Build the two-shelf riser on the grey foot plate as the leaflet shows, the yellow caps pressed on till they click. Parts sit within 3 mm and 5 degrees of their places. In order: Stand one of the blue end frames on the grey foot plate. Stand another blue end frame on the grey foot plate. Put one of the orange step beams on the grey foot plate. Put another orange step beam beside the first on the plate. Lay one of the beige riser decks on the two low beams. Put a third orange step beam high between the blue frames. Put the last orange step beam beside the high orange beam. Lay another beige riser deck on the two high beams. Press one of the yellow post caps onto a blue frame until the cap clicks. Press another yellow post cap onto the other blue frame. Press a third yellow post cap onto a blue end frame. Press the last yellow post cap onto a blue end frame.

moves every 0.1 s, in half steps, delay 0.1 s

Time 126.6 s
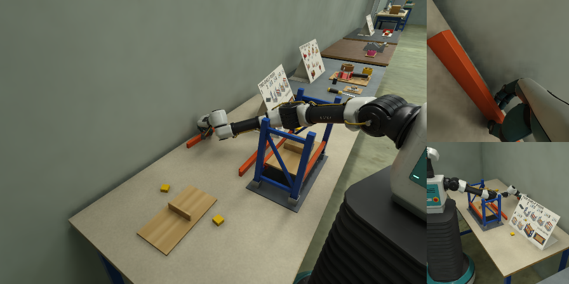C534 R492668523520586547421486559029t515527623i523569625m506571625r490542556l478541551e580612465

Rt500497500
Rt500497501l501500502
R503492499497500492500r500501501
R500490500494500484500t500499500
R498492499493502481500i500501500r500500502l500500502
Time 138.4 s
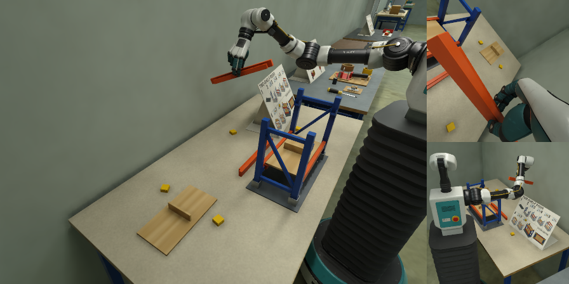C534 R529586520493599513455509411021t515528624i524564625m506564625r490543556l478542551e612572537

B480492504
B485494504
B489496503
B493497501
hold
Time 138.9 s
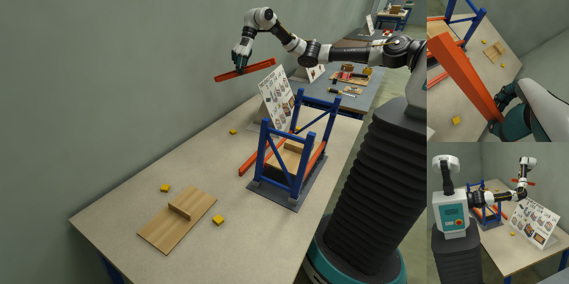C534 R533586525493599513456509411021t515528624i524564625m506564625r490543556l478542551e615572543

hold
hold
hold
hold
hold
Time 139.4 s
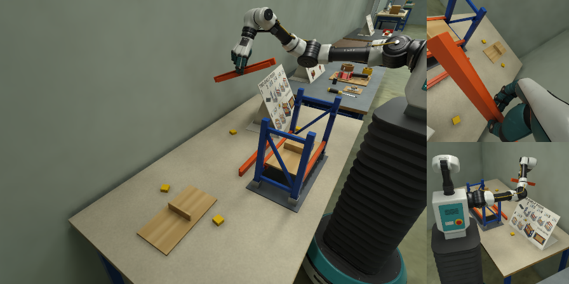C534 R533586525493599514456509411021t515528624i524564625m506564625r490543556l478542551e615572543

R515494478499486502500
R524490454498470504500
R533486429498456508500
R540486415497450512500t501520494m500490496
R547486409494444513500
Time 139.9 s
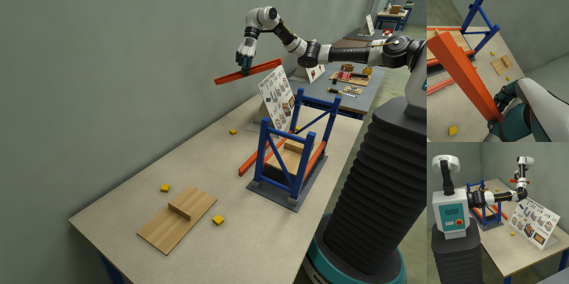C534 R538584512485598509482507402021t515528624i524564625m506564625r490543556l478542551e615572544

R550486407492442512500
R555488406492442512500
R556492405491442514500
R559494406491442515500
R562494405488442516500
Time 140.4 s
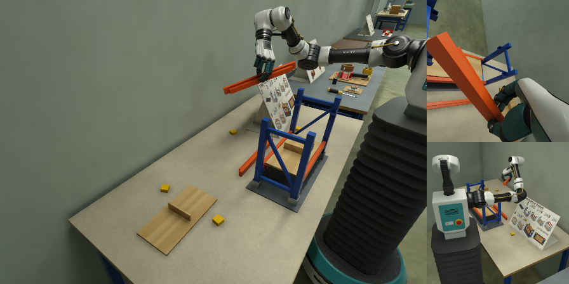C534 R551583487472596491534501406021t515528624i524564625m507564625r490543556l478542551e615576542

R563492408488444516500
R564490411485444517500
R561494416485446517500
R556502427485450517500
R545518446487462514500
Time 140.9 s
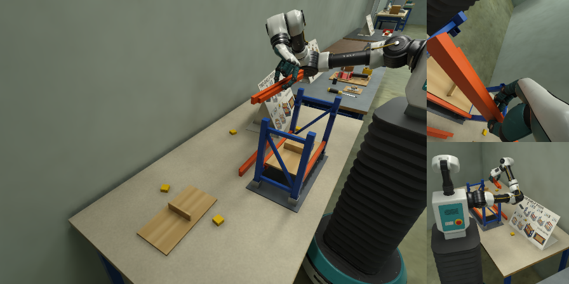C534 R566582464468588465574501433021t515528624i524564625m507564625r490543556l478542551e613583535

R531528466491476509500
R518520484
R507506494497496501500
hold
hold
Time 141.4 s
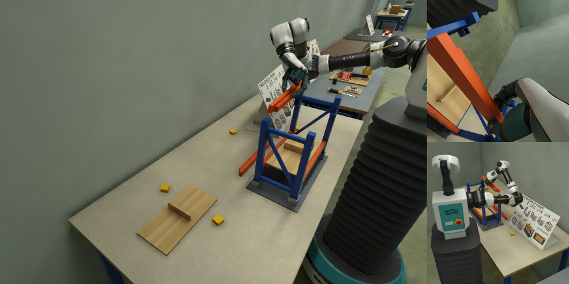C534 R570587460468585458581501442021t515528624i524564625m507564625r490543556l478542551e614585536

R503494499
hold
hold
R502494501
hold
hold
R503496499
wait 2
R502504496499502502500
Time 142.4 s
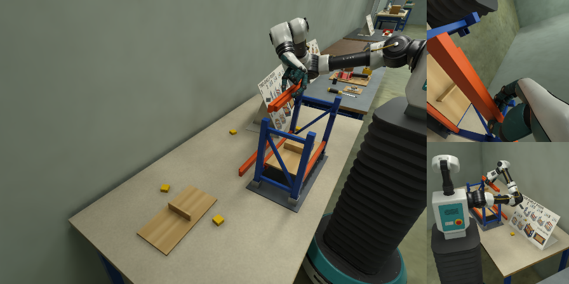C534 R570587460468585458581501442021t515528624i524564625m507564625r490543556l478542551e614585536

R501512494496502505500
R503518495495502506500
R503516499496500505500
R505510503496500503500
R508506506498500499500
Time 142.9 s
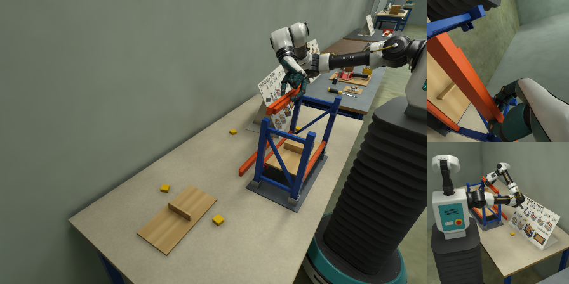C534 R570591459465582455581502441021t515528624i524564625m507564625r490543556l478542551e617583541

R507506503504500497500
R504510500507500494500
R500516496506500496500
R500524496
R502530496
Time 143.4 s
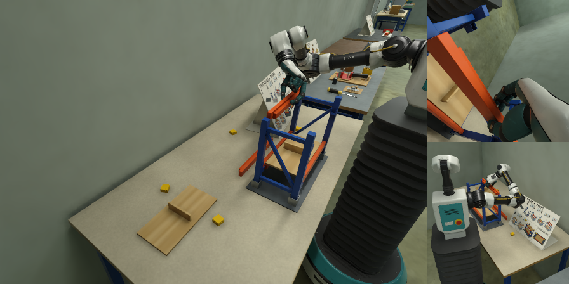C534 R570594460467585458581501441021t515528624i524564625m507564625r490543556l478542551e617585540

R503530499
R503518499501500498500
hold
hold
hold
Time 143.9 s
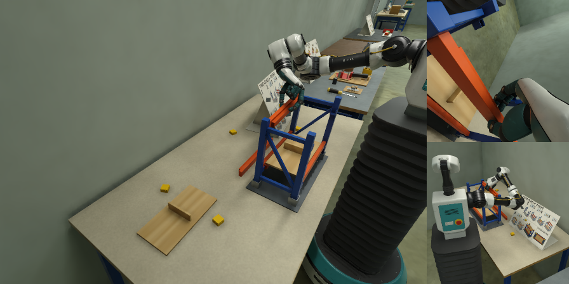C534 R570601460468585458581501441021t515528624i524564625m507564625r490543556l478542551e618588540

R504496500499500502500
R504502500498500504500
R503506499498500504500
R503508499
R503508499
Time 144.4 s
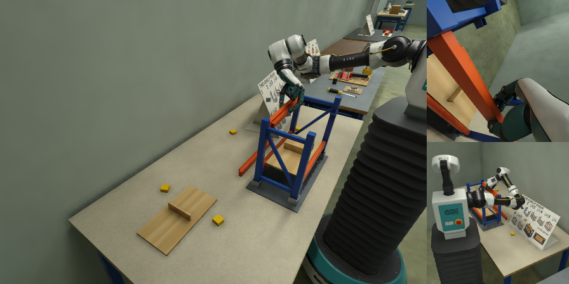C534 R570602460467584458580502441021t515528624i524564625m507564625r490543556l478542551e619587541

R504508497
R504508497
R503506499
R503506499
R503508499
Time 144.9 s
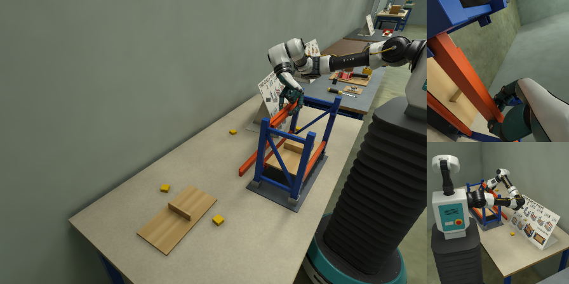C534 R570605460467584457580502441021t515528624i524564625m507564625r490543556l478542551e620588542

R503508499
R503504499
R503500499
hold
hold
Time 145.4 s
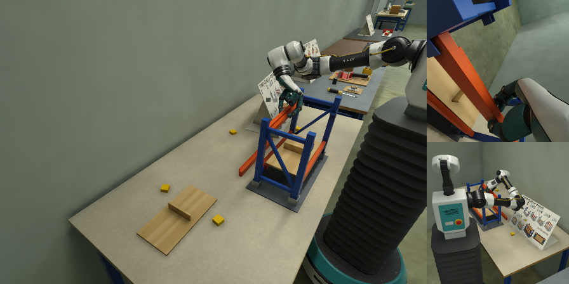C534 R570607460467584457580502441021t515528624i524564625m507564625r490543556l478542551e620588542

R501498498t501513497i499494499m499494498
Rt500502500i500499500m500499500
Rt500498500i500502500m500502500
Rt500497500i500504500m500504500
Rt500496500i500504500m500504500
R504498497
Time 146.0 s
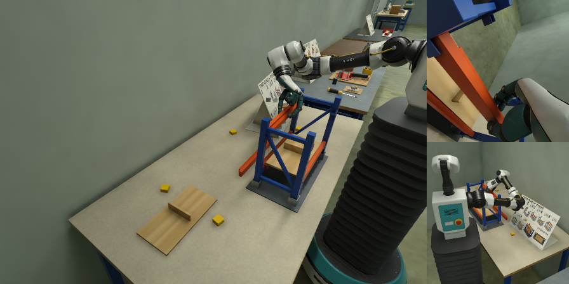C534 R570607460467584457580502441026t515526624i524566625m506566625r490543556l478542551e620589542

Rt500499500i500502500m500502500r500498504l500498504
Rr500499503l500499503
R503486499t500496500i500505500m500505500r500498506l501498505
R502458501l501500503
R493436506t500496500i500504500m500504500l500500503
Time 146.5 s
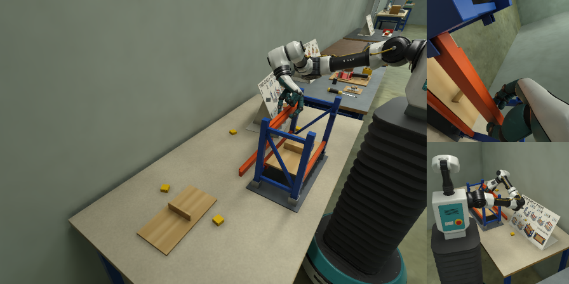C534 R570606460467584457580502441036t515522624i524572625m506572625r490541561l478540555e619587542

R468430520497502501500i500502500m500502500r500500502l500500502
R443448537496502500500r500500502
R423486557494502499500t500499500r500500502l501500501
R419530559494502499500r500500502l501500501
R431572547496500500500r500500502
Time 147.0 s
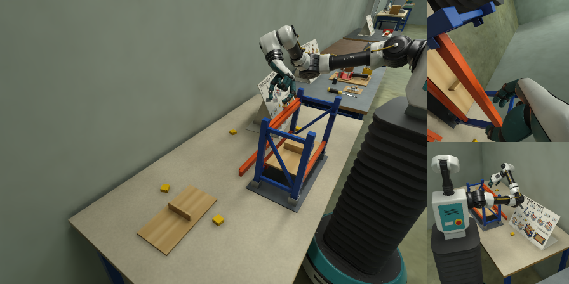C534 R557596469467583455580499440041t515519624i524575625m506575625r490540564l479540558e615585537

R451600528l500499501
R471616506504498502500
R487620494506496501500
R502622486506496501500
R511620490
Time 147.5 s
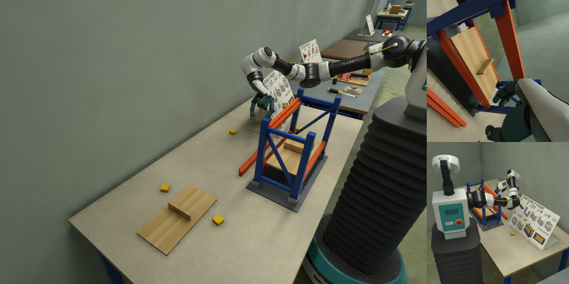C534 R547624473468583454581499442042t515518624i524575625m506575625r490540566l478539559e616597527

R515618501501500503500
R515606509
R514584509499502502500
R511556505499502502500
R506526501
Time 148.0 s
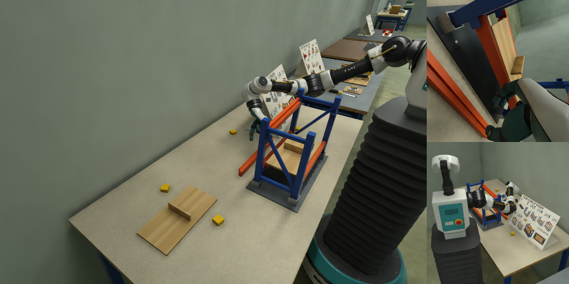C534 R550651474467583454581500441042t515518624i524575625m506575625r490540566l478539559e621606526

hold
hold
hold
R503522499t500503500i500498500m500499500
R502548501t501508499i499496499m500496499r500500498l501500499
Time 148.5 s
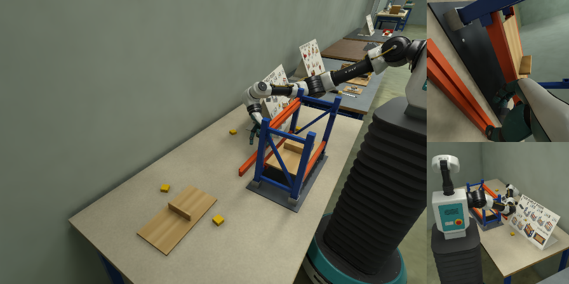C534 R550654474467582454581500441042t515519624i524575625m506575625r490540566l478539559e621607524

R503558499t500504500i500498500m500498500r500500499l501500500
R503550499t500499500m500501500r500500501
R504532497t500503500i500498500m500498500r500500501
R504514500t500499500i500499500m499500500
R504502500t500506499i500497499m500496499r500500499l500500499
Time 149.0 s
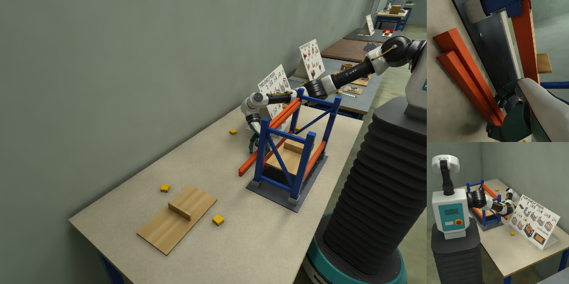C534 R550666474467582454581500441035t515523624i524572625m506573625r490540566l479539559e621610519

Rt500498500i500500501m500499500r500500501l500500501
Ri500501500r500500501
Rt500502501i500496501m500496501l500500501
Rt500503501i500494500
Rt500504500m500495500r500500499
